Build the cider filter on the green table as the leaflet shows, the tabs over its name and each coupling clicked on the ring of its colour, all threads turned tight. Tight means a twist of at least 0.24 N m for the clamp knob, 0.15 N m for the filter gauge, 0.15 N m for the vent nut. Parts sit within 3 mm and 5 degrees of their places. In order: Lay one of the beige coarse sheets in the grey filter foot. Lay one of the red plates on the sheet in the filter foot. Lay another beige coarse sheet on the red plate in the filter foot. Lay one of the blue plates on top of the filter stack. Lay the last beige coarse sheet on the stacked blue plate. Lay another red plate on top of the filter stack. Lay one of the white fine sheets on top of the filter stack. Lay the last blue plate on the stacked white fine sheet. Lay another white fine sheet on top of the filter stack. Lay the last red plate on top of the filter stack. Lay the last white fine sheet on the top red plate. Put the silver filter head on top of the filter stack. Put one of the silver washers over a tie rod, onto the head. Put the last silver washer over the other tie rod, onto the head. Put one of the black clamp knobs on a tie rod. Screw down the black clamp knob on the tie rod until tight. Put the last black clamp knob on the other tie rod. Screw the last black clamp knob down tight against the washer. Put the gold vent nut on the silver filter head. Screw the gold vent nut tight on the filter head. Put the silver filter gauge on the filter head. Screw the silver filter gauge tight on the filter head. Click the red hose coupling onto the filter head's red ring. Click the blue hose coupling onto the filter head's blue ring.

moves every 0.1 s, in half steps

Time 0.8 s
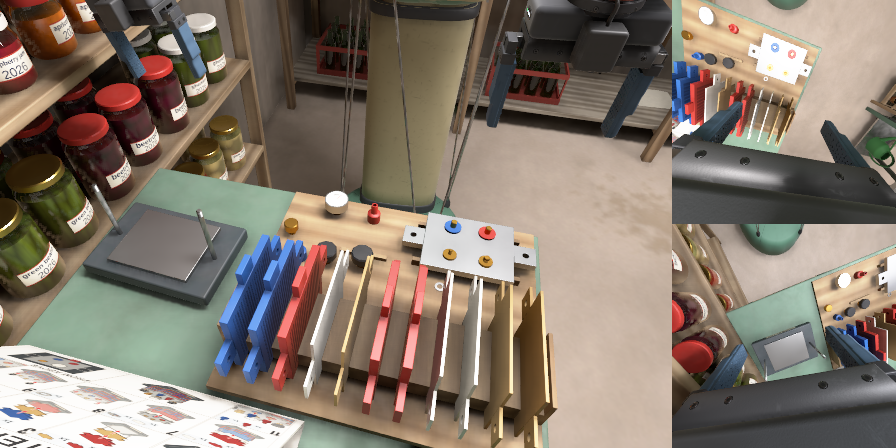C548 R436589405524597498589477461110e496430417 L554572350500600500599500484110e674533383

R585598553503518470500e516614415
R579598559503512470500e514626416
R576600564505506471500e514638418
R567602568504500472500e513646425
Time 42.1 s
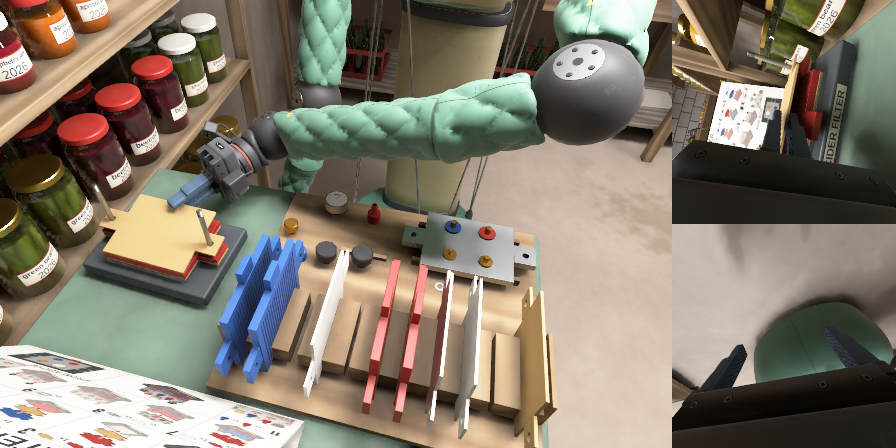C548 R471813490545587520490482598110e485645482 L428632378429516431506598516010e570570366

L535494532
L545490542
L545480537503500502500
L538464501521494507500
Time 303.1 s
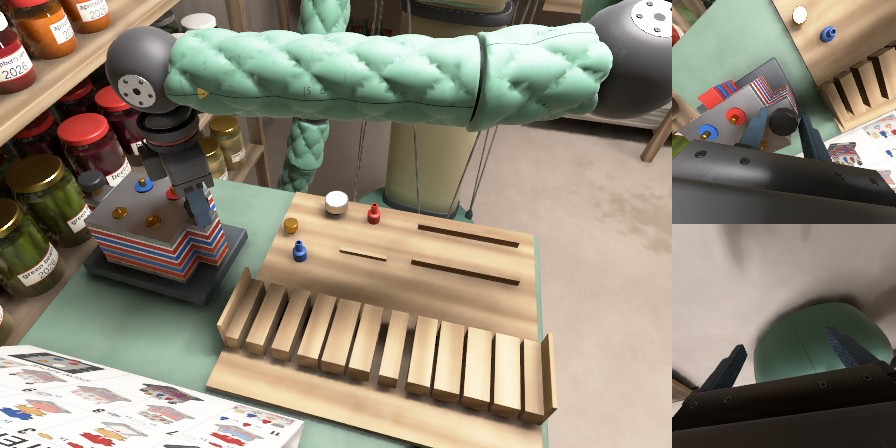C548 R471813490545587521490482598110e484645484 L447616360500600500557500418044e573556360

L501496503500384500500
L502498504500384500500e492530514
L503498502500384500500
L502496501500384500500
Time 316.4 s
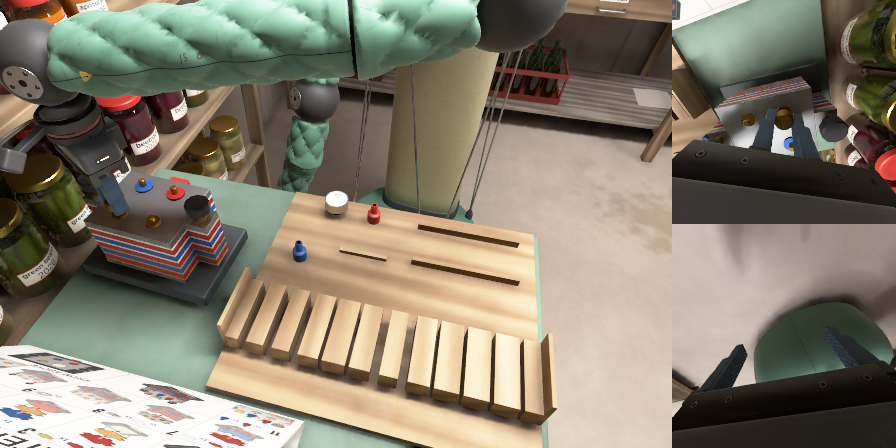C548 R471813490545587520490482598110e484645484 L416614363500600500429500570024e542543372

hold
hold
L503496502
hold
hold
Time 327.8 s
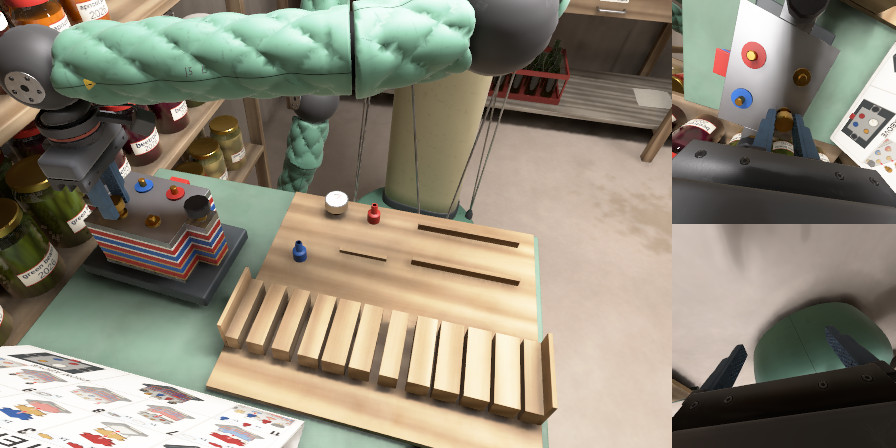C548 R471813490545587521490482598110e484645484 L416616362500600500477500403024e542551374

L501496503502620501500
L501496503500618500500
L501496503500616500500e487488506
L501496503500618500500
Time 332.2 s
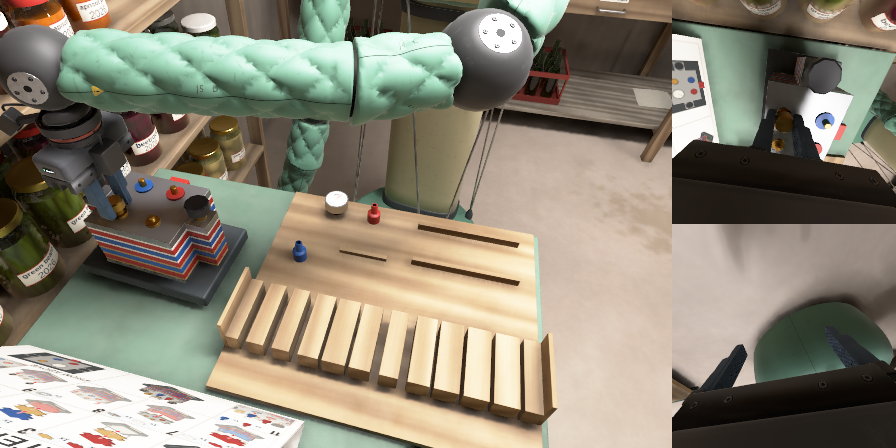C548 R471813490545587520490482598110e485645484 L416616363500600500541500591023e542566379

L503496499500600500500
L503496499500612500500
L503496499500616500500e489472496
L503496499500616500500
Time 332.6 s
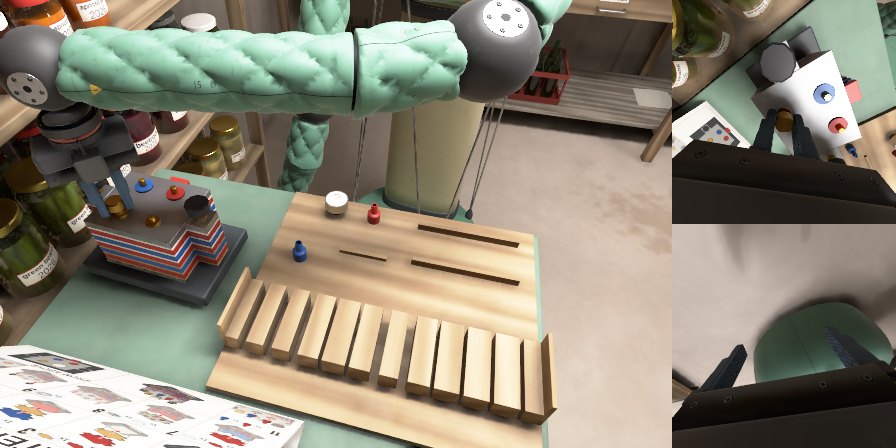C548 R471813490545587521490482598110e484645484 L416616363500600500592500539023e542561377

L501496498500616500500
L501496498500614500500e486478501
L501496498500616500500
L501496498500616500500
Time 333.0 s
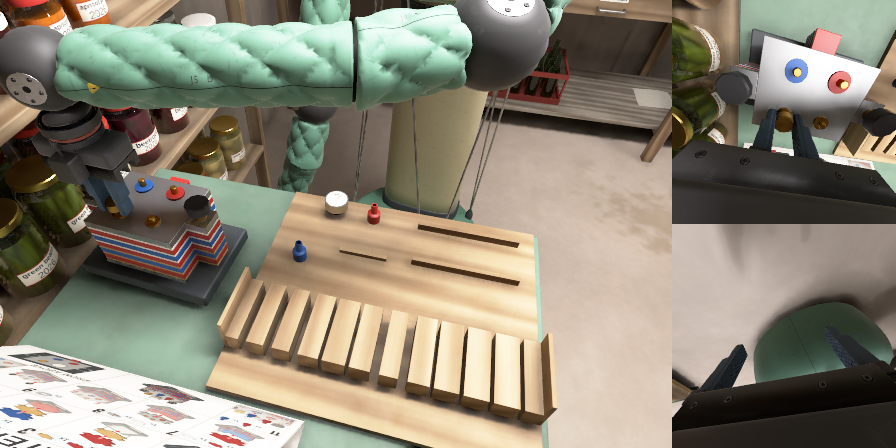C548 R471813490545587520490482598110e484645484 L416616363500600500592500461023e542557375

L501496498500616500500e485478503
L500496500500614500500
L500496500500612500500
L500496500499614502500e487484502
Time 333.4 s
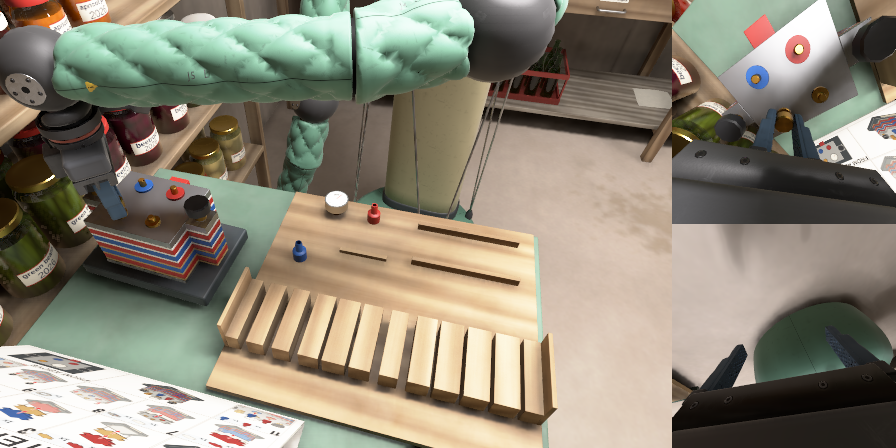C548 R471813490545587521490482598110e484645485 L416616363500600500537500407023e542553374

L500496500499616502500
L500496500499614502500
L500496500499612502500e488488505
L499496502499596502500
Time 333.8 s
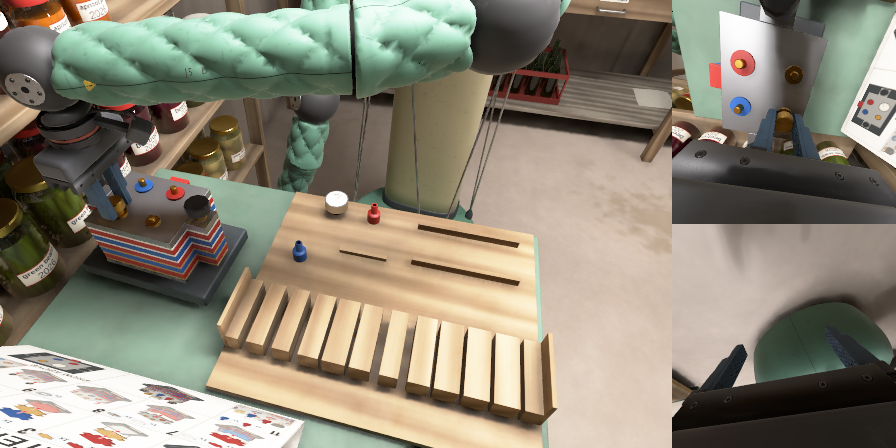C548 R471813490545587520490482598110e484645484 L416616362500600500459500409023e542550373

L499496502499576502500
L501496503499564502500
L501496503500562500500
L501496503500566500500e487492506
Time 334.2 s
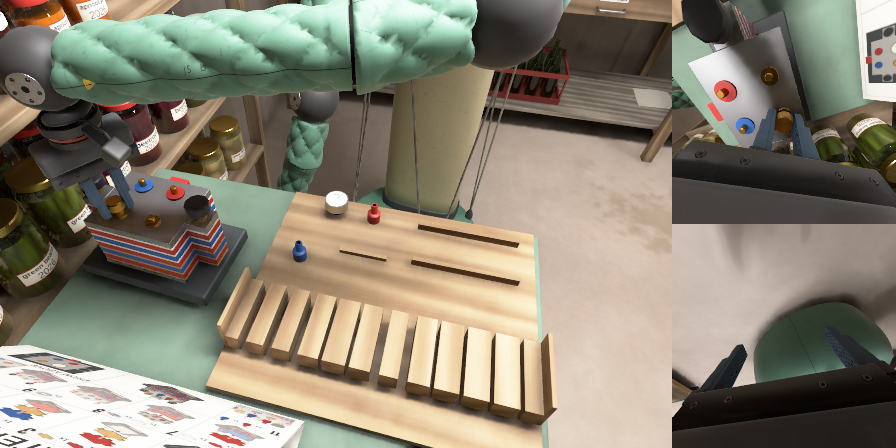C548 R471813490545587521490482598110e484645485 L416616362501600500421500438023e542548373

L501496503499570502500
L501496503499570502500
L502496501500564500500
L503496499500542500500
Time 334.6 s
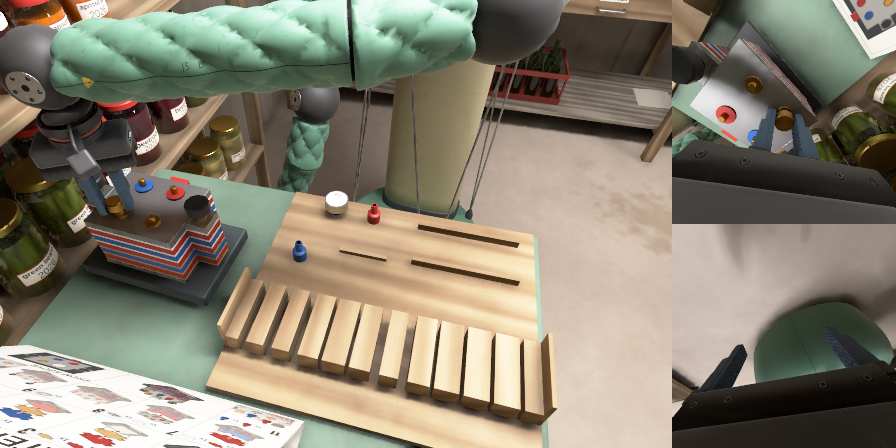C548 R471813490545587520490482598110e485645484 L416616363500600500402500478024e542547373

hold
hold
hold
L503496502500500500500
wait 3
L503496502500500500510
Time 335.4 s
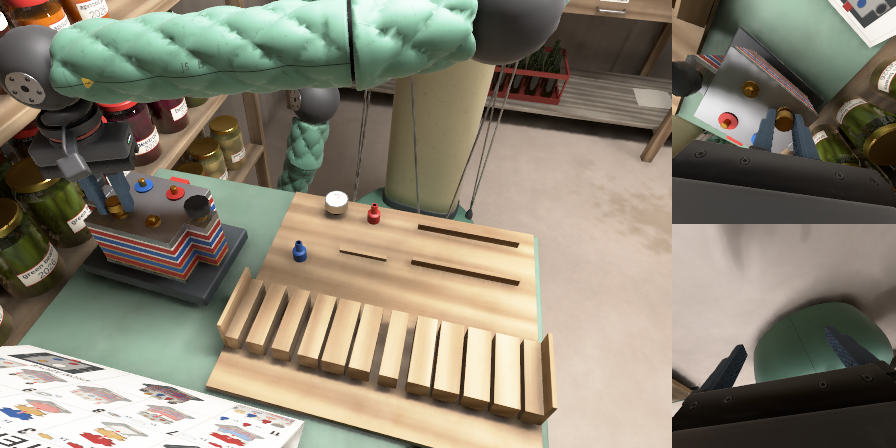C548 R471813490545587521490482598110e485645484 L416616363500600500401500485023e542547372

hold
hold
hold
L503486502
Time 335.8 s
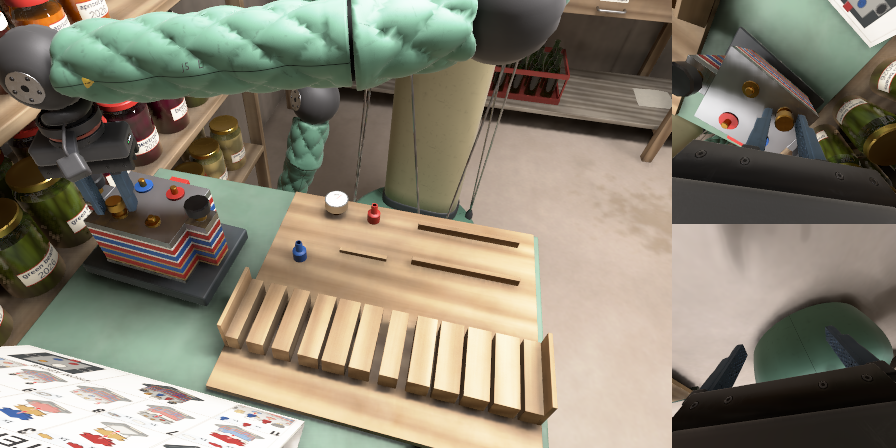C548 R471813490545587520490482598110e485645484 L416616363501600500401501485033e542547372

L502460501499502502500
L518444505499494502500
L561456519500476500500
L605478534500460500523e590510452
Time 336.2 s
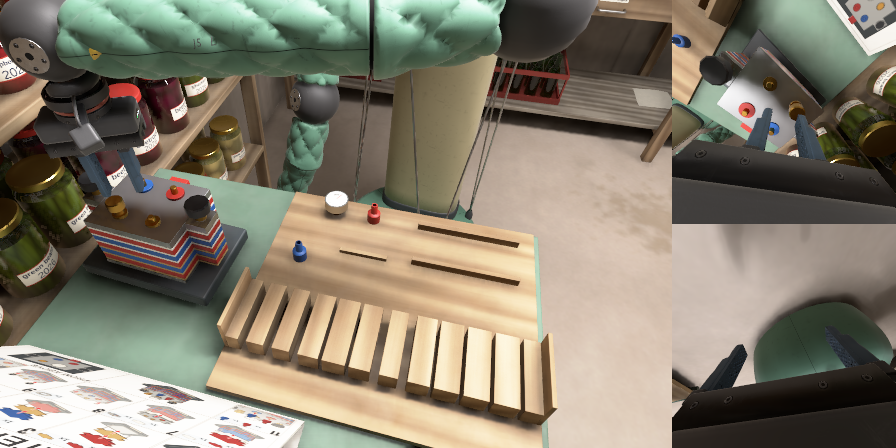C548 R471813490545587521490482598110e485645484 L424608365500600499403500475033e548544368

L628496543502452501500e609518450
L633500546502448501500
L634504547503446499500
L632504548501446498500
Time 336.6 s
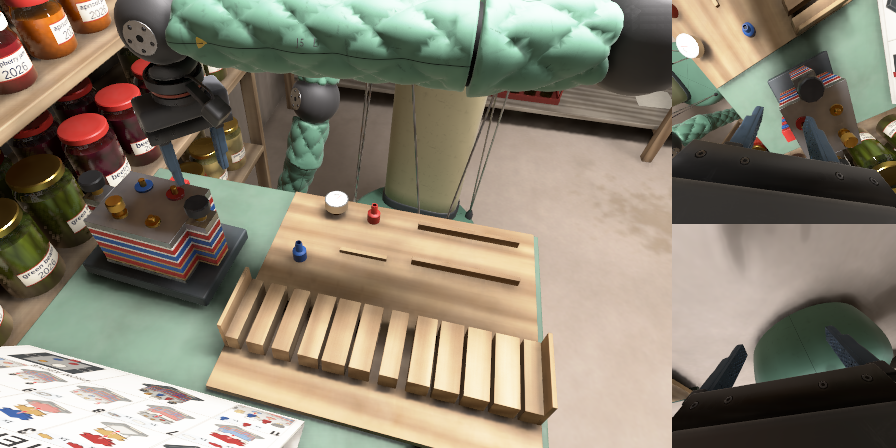C548 R471813490545587521490482598110e484645484 L450608374499600500419499442056e572547358

L635506550501446498500
L635504550501446498500e612526481
L636506548503446499500e614526487
L631516545503446499500
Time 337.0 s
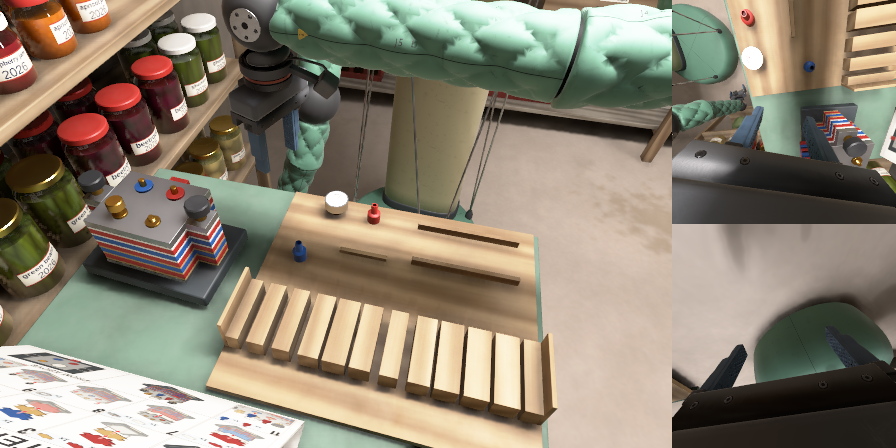C548 R471813490545587520490482598110e485645483 L477610384499600499446499416056e596552354

L623538543501446498500
L603566538501448498500
L570594526501456498500
L538602515501468498500
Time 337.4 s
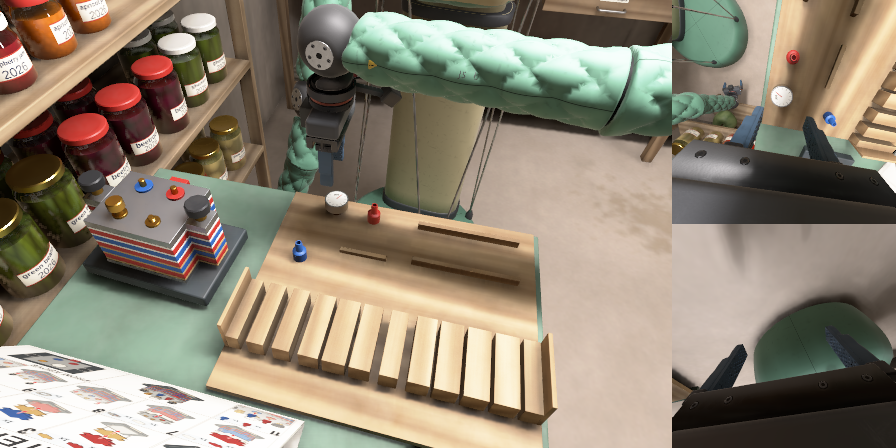C548 R471813490545587520490482598110e485645484 L495625390500600500477500403056e615563356

L514588508501480498500
L504560505500488500500e502530513
L501528503
L499504502
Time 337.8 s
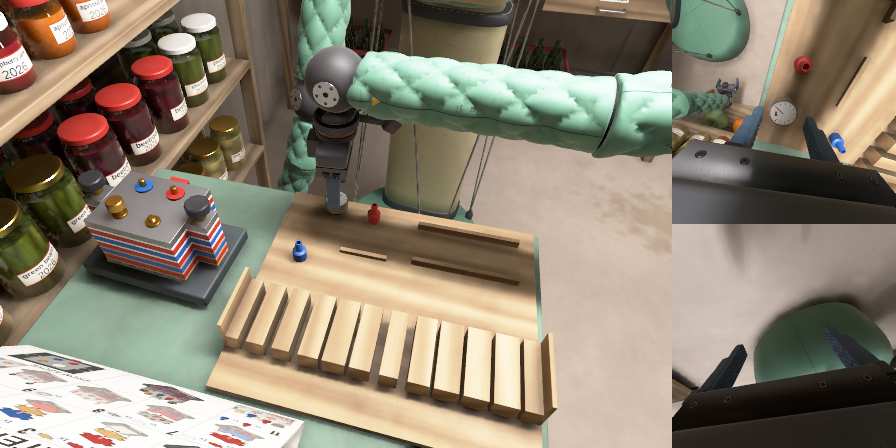C548 R471813490545587521490482598110e484645484 L496636390500600500485500401056e617570359

hold
hold
hold
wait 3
L501512503
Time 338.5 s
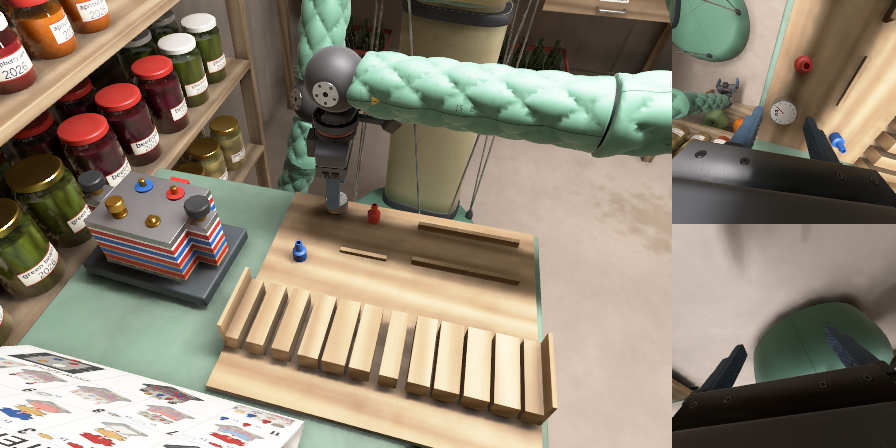C548 R471813490545587521490482598110e484645484 L496636390500600500484500401056e617570359

L501528503
L501536503
L501530503
L501518503
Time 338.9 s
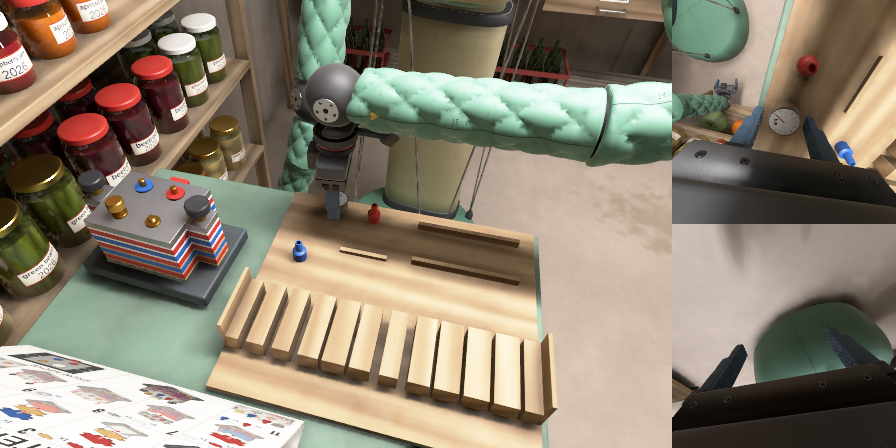C548 R471813490545587521490482598110e484645484 L496643391500600500484500401056e617573360

L501504503500500500478
hold
hold
L500498500
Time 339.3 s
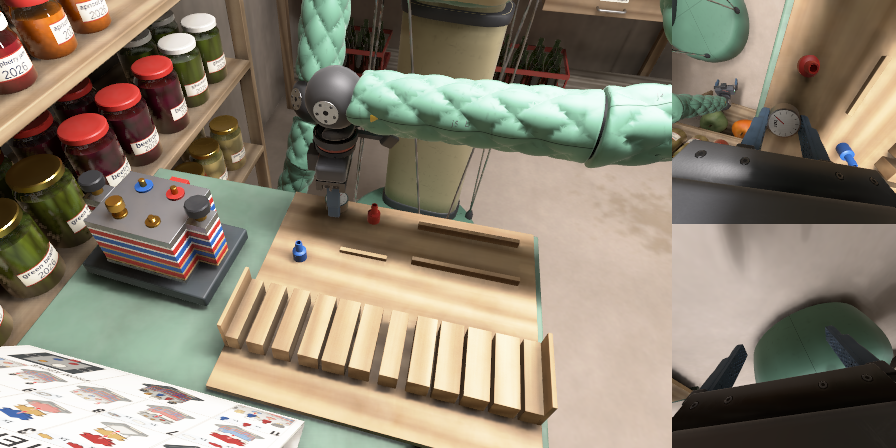C548 R471813490545587521490482598110e484645484 L496643391500600500484500401040e617574360

L500492500500498500500
L502470501500486500500
L501440503500470500500
L501404503500446500500e500480491
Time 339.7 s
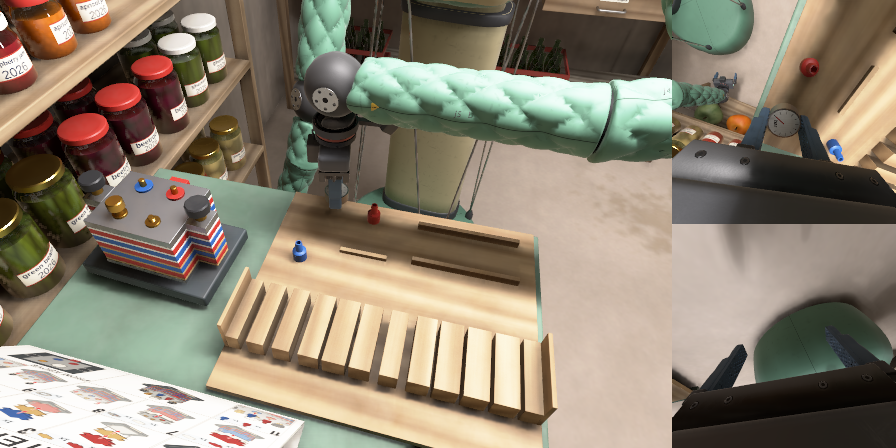C548 R471813490545587521490482598110e484645484 L496635391500600500498500400040e617573360

L497378501500422500500e494476490
L485372494500404500500
L468384487500394500500
L440412472500388500500
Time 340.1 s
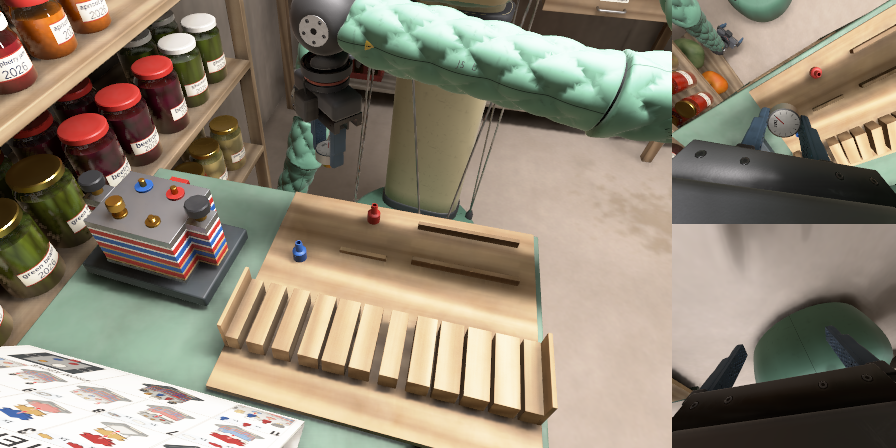C548 R471813490545587520490482598110e484645484 L491611388500600500562500422040e614569358

L416442461500388500500e418508506
L400466454500388500500e404512512
L393476450498390499500e399490507
L388482450497390501500e398474506
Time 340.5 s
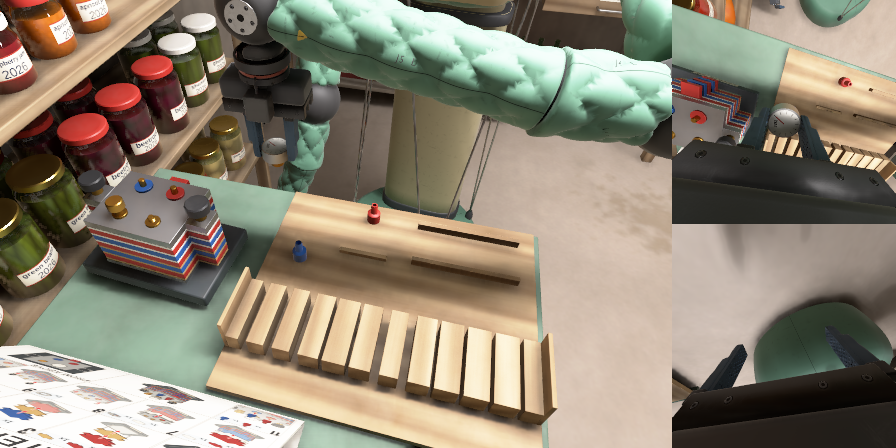C548 R471813490545587521490482598110e484645484 L471605378501600501599499489040e596570360

L386480446497388501500e394478513
L387482447499386502500e394496525
L387482447499388502500e389502533
L388482445497388501500e386498538
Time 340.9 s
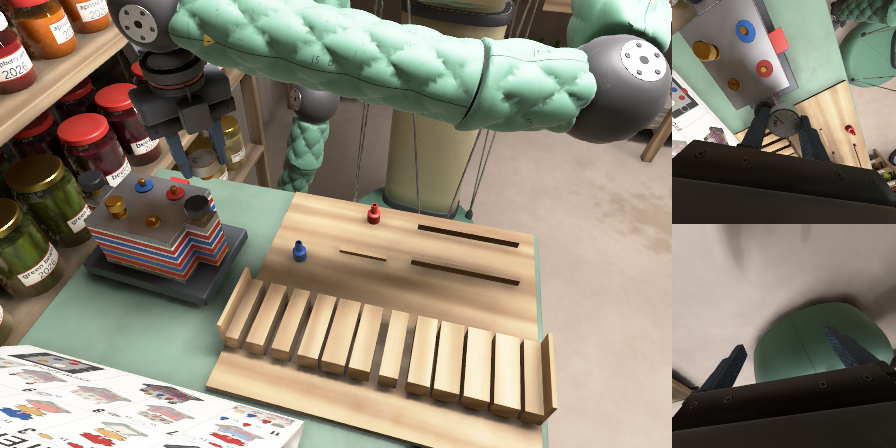C548 R471813490545587520490482598110e484645484 L447601367501600501578499563040e574567364

L395488449497394501500e388494542
L410508456497408501500e404498542
L436530468496432502500
L465546480496458502500
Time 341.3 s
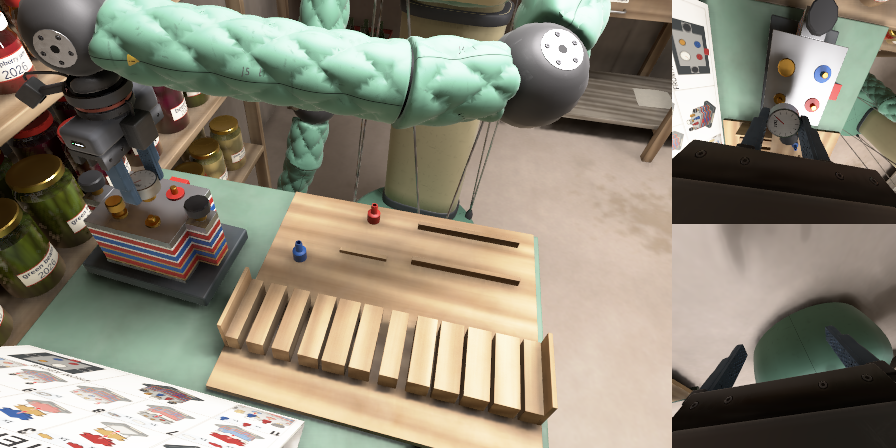C548 R471813490545587520490482598110e485645484 L430605359500600501530499596040e556567372

L487546490497482501500
L499532497
hold
L503498502499500502500
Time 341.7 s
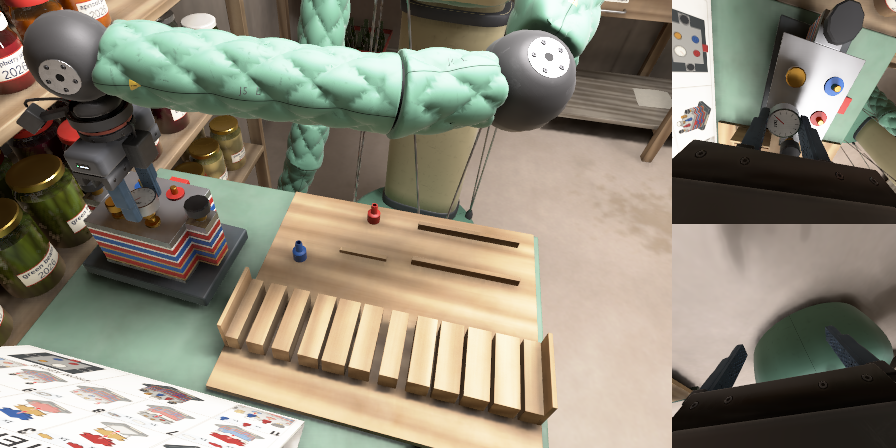C548 R471813490545587521490482598110e485645484 L429610358500600500526500597040e554570374

hold
hold
L502496501
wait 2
L504496500
hold
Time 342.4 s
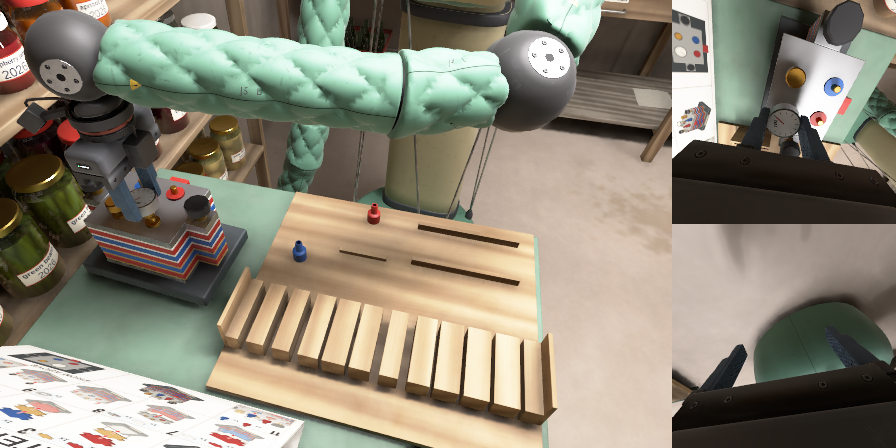C548 R471813490545587521490482598110e485645484 L429611358500600500526500597040e554570374

hold
hold
L503496502
L506498501
L507502500
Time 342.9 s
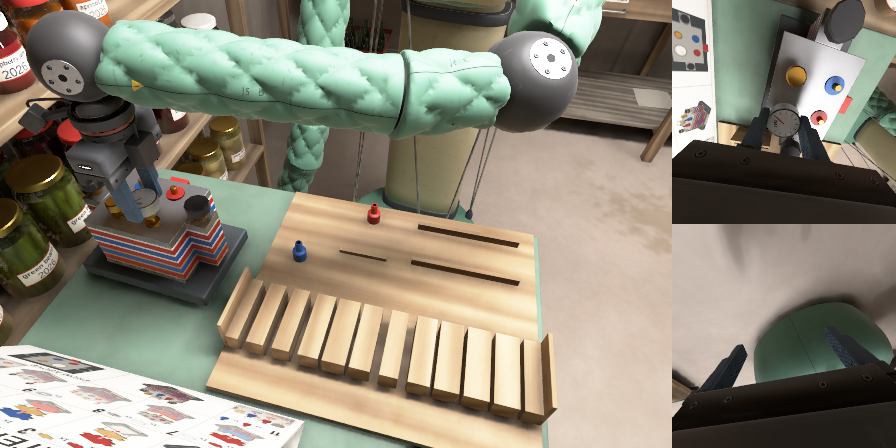C548 R471813490545587520490482598110e485645484 L430611358500600500526500597040e554570374

L506504501
L503506502
L502506501
L502506501
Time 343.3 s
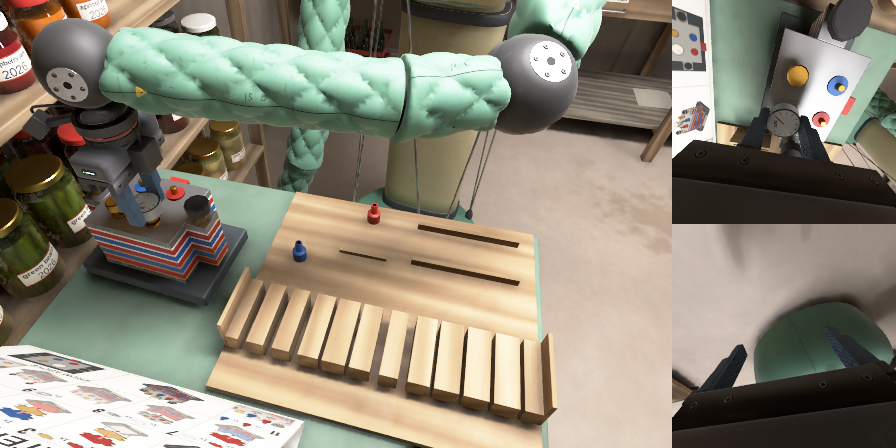C548 R471813490545587520490482598110e485645484 L430613358500600500526500597041e555571374

hold
L503500502
hold
hold
L503500502500526500500
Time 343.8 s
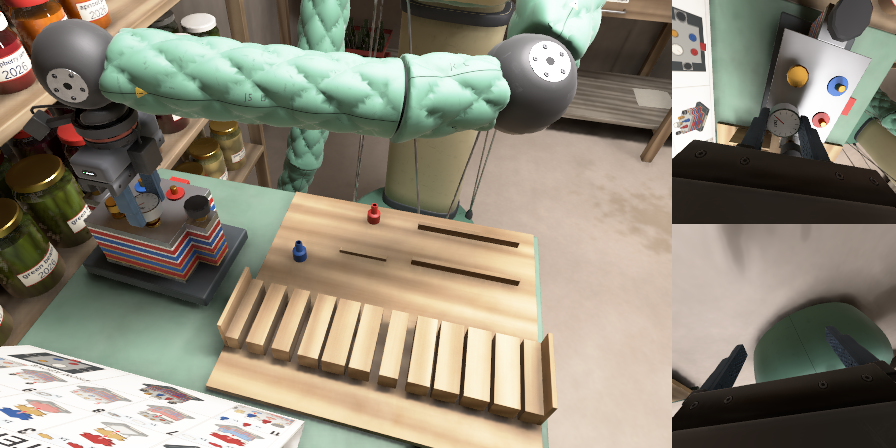C548 R471813490545587521490482598110e484645484 L430613358500600500527500596040e555571374

L503502502500554500500e494480494
L502502501500584500500
L502502501500604500500
L502502501500614500500e494472490
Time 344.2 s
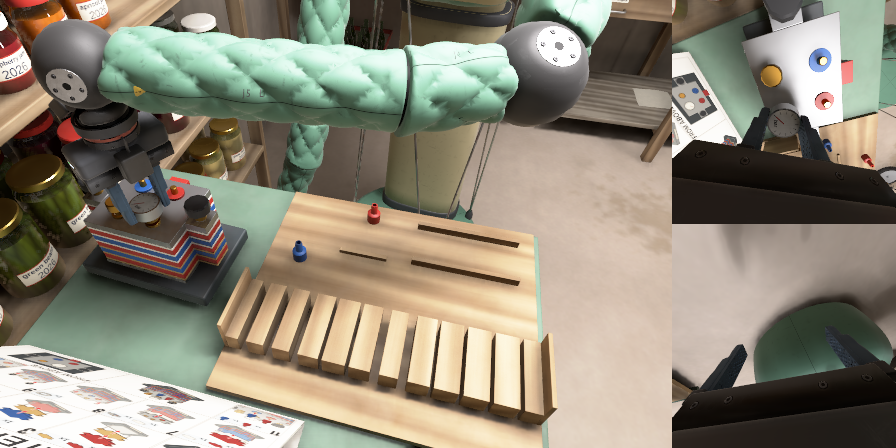C548 R471813490545587521490482598110e484645485 L430613358500600500578500563040e555567372

L503502499500614500500
L503502499500616500500
L502502501500618500500e492472493
L502502501500616500500
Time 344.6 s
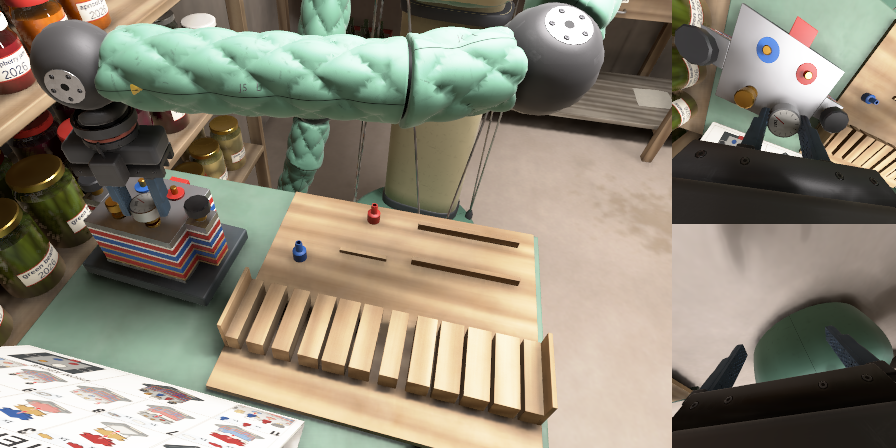C548 R471813490545587520490482598110e485645483 L429613358500600500599500487040e556561369

L502502501500616500500
L502502501500618500500e492478498
L502502501500614500500
L502502501500614500500
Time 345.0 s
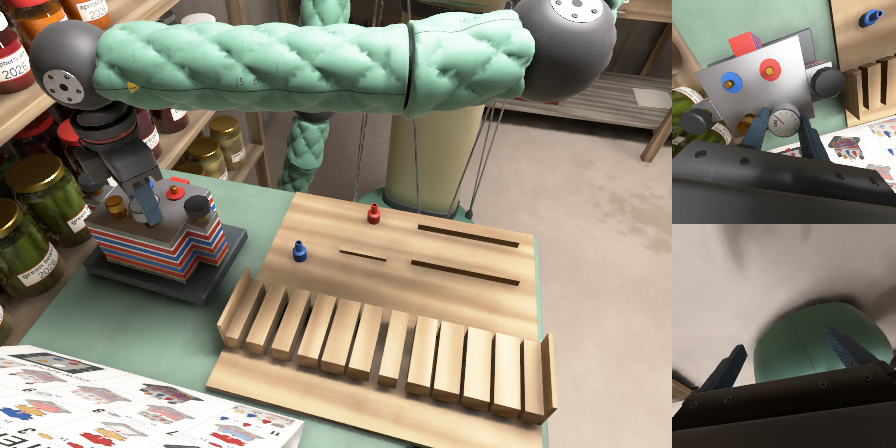C548 R471813490545587521490482598110e484645484 L429613358500600500558500419040e556555367

L502502501500618500500e492478498
L503502502500614500500
L503502502500616500500
L503502502500616500500
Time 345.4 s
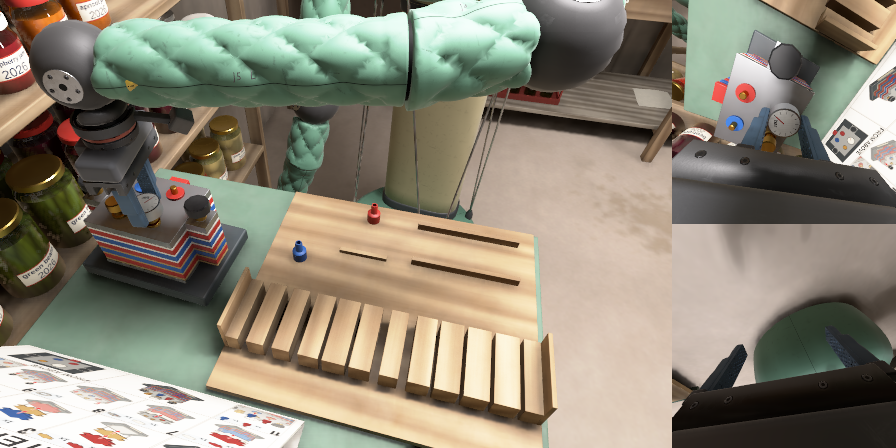C548 R471813490545587520490482598110e484645484 L429613358500600500482500402040e556551366

L503502502500618500500e490484501
L503502502500618500500
L503502502500618500500
L503502502500618500500e492490502
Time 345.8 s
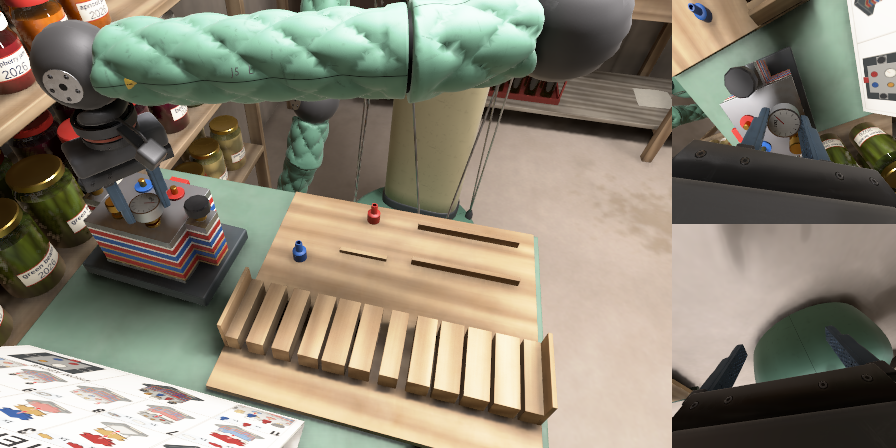C548 R471813490545587521490482598110e484645484 L429613358500600500415500447040e555548365

L503502502500614500500
L503502502500614500500
L503502502500616500500e489492503
L503502502500618500500
